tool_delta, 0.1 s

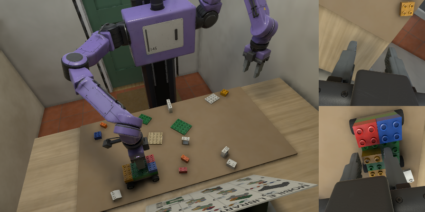R -140 665 370, 0 100 0, 25 0 -97, 38. L 368 578 746, 0 100 0, -56 0 83, 48. Base. Camera 754, -7 71 70, 100 10 0

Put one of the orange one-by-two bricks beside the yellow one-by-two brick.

R497494480500500502500 L500500500 B500500500
